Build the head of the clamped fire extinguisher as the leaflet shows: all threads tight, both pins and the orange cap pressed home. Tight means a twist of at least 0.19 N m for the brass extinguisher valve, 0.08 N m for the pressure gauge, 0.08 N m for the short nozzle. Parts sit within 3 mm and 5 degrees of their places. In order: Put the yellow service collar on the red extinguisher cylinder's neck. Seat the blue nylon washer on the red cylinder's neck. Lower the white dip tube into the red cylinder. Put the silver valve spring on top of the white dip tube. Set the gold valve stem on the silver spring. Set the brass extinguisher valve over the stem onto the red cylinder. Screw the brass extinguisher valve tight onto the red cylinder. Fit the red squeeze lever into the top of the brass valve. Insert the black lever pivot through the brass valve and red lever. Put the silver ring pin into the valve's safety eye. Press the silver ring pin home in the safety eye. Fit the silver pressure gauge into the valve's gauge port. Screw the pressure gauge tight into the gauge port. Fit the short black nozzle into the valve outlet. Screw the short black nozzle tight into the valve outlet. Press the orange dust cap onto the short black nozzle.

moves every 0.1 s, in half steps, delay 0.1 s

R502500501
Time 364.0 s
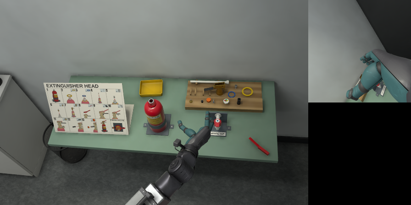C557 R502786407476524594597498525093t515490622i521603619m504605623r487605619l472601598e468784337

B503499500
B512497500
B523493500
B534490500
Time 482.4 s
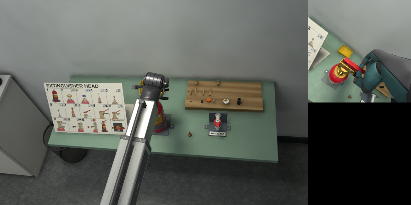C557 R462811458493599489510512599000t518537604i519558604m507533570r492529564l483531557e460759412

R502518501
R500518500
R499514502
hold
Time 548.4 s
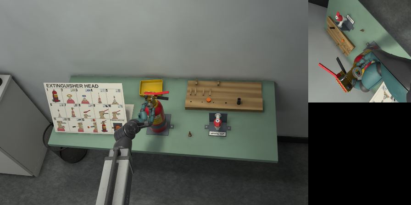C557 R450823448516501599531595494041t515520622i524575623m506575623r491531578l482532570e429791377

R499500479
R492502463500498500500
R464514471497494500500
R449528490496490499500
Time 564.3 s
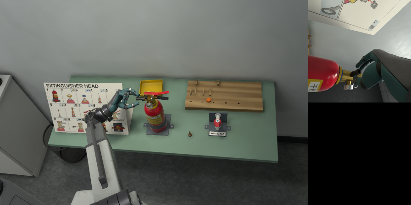C557 R435824461599499486513466593026t515527622i524567623m507568623r492530570l482531564e390821421

R502498501398500515500r500501503l500501502
R502498501396500514500r499501503l500501502
R502498501396500514500r499501503l500501503
R504498501398500515500r500500503
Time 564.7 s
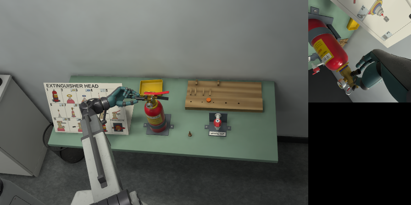C557 R435823461599499486513543589025t515528622i524568623m506567623r491531574l482532566e391803422

R504498501398500515500r500500502l500501502
R504500501410500512500r500500502
R506500502430502510500l501500503
R504500501459502506500
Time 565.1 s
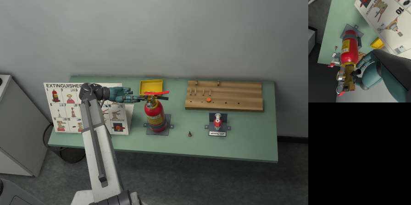C557 R435823462599499487506591541025t515528622i524568623m506567623r491531577l481533569e392792435

Rl501500501
Rl500500501
hold
Rt500501500m500498500
R503500503t500504500i500497500m500495500
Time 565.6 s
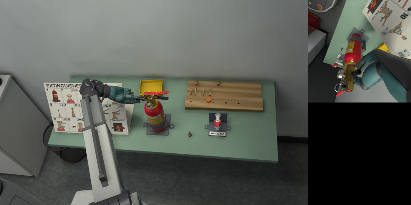C557 R435823461599499487505595530025t515528622i524568623m506567623r491532578l482532570e393791440

R503498503502500501500
R504498501t500504500i500497500m500495500
Rt500504500i500497500m500495500
Rt500504500i500497500m500495500
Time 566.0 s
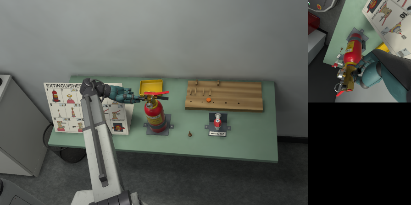C557 R436823462599500487504595530016t515532622i524565623m506562623r491532578l482532570e393790440

Rt500504500i500497500m501500500
Rt500504500i500497499m500501499
Rt500499500i500497499
Rt500501499i500501500m500498499
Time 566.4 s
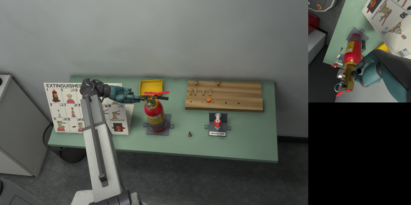C557 R436823462599500487504595530012t515535622i524561622m506562623r491532578l482532570e393790440

R502500501506502499500t501508497i499498500m500494498r500499498l501500499
R502500501528502497500t502515495i498494499m500491497r500499496l502499496
R502500501555500493500t501509497i499496499m500494498
R503502500580500487500t501510496r500499496l502499496
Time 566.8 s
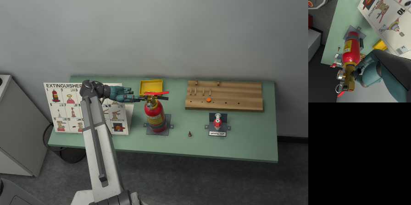C557 R436823462599500486506590544010t515536621i523561623m507560622r491531576l482531568e393791438

R503502500597500485500t501512496i499495499m499493498r500499496l502499496
R502502501602500485500t502514495i499495499m499492497r500499496l501499496
R502502501602498485500t502516493i499494498m499491496r500499496l501499496
R502502501602498485500t502518492i499492498r500499496l501500497
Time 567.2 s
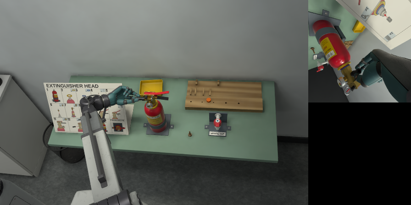C557 R436823461599500484515537592009t515536622i523561622m506559623r492530572l484530563e391800424

R502502501602498485500t503519492m500491496r500499496l501500497
R502502504603500483500r500499496
R502502504602500485500r500499496
R502502504588500486500r500500496l500501499
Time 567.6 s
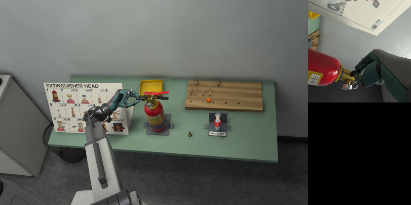C557 R436823461599500485514461591008t515536622i524560622m507558622r492528568l484530559e391817420

R502502504571500488500
R502502504542500493500
Rr500500497l500501500
hold
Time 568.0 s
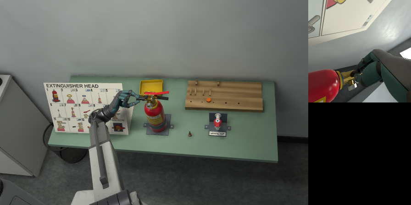C557 R436824461599500487509426566008t514536622i524559622m507558622r492529566l483531557e391829426

hold
Rt502510496i499497499m499496498r500500499
R499500504t501500500i500499500m500499500r500500501
Rt500499500i500501500m500501500
hold
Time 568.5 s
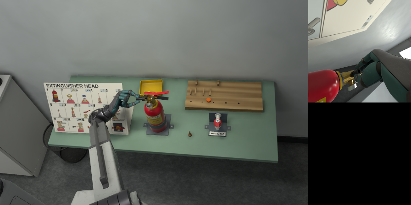C557 R436823462599500486509426566011t514534622i524560622m506559623r492528565l483531557e391830427

R502502501t500500499i500501500m500501499
R502502501494502501500i500502500m500501499
R502500501471500505500t501496500i500505501m500505500r500500501l500499501
R500500500444498509500t501493500i500506500m500508500r500500503l500500502
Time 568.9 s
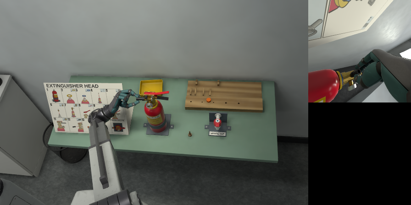C557 R435824462599500486510429570014t513533621i524562623m506561622r492528566l483531557e391830427

R500498497420500510500t501495500i500505500l500500505
R501498498405500513500m500503500r499502506l500501510
R503498500398500515500r499502506l500500506
R502498501397500517500r499502506
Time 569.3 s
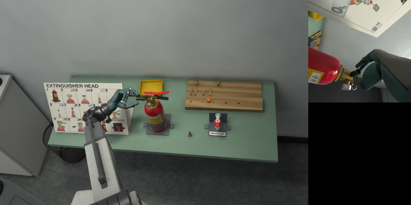C557 R435823461599499486514484598026t514527622i524567624m506568622r492529572l483531564e390817420

R502498501398500515500l500500502
R502498501396498514500r500501503l500501502
R504498501396500514500l500501505
R506498502398500515500
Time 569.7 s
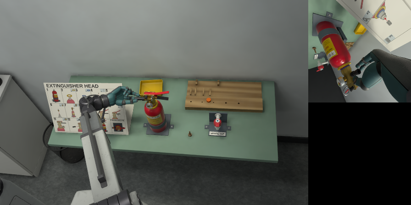C557 R435823461599499487511559580026t514527622i524567624m506568622r491531577l483532567e391799424

R505500504412500514500
R504500501430500510500
R504500501459502506500l500501501
R504498501486502502500
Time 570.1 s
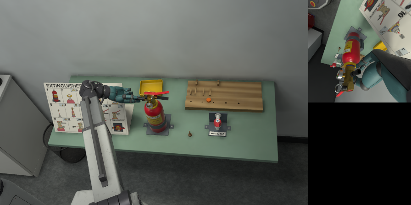C557 R435823462599500487504594533026t514527622i524567624m506568622r491532578l482532570e392791438

hold
R503500500l500500501
Rt501501500i500494499m500499500
R504500501500502500500t501504500i500491498m500496500
Ri500492499
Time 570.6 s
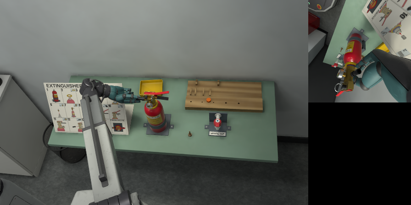C557 R435823462599500487505595530025t515527622i524566623m506568622r491532578l482532570e393791440

R503500503500502500500t500504500i500497499m500496500
Rt500503501i500504501m500496501
R503500500t500503500m500496500
Rt500504500m500495500
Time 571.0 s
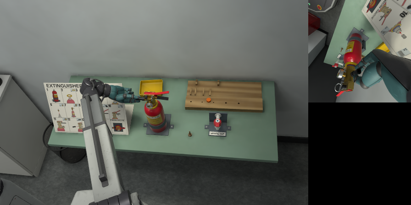C557 R436823462599499485505595530016t515532622i524561623m506563623r491532578l482532570e393791441

Rt500505500m500499500
hold
Rt500504498i499495499m500496498
R502500501504500501500t501511495i499491498m499492496r500499496l501500497
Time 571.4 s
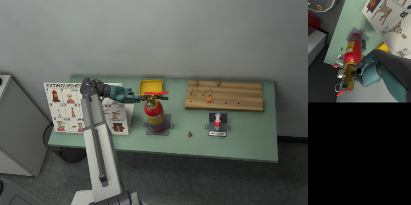C557 R436823462599499485505595530013t515535623i524564623m506562623r491532578l482532570e393791441

R503500500528500497500t502517492i498489497m499488495l501499496
R503500500556500491500t502515493i499493498m499491496r500499496l502499496
R501502498580500487500t502513495i499495499m500493498r500499496l502499496
R501502498597500485500t502514494i499493498m500493497r500499496l501500496
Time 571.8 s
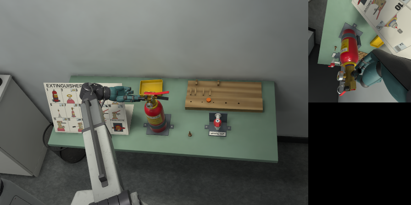C557 R436823462599499485509582556008t515536621i524560622m506559622r492531575l483531566e393792435

R502502501602498485500t502516493i498492498m500491496r500499496l501499496
R502502501602498485500t503517493r500499496l501499496
R500502500603498483500r500499496l501500496
R502502501605498484500i499491498r500499496
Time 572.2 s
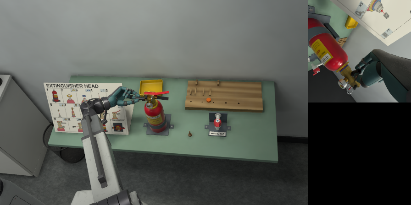C557 R436823461599500484515519597009t515536621i523560622m506559622r492529570l484530560e391804422

R502502501605498484500t502517493r500499496
R502502501601500483500r500500496l500501499
R502502501588500486500
R500502503571500488500
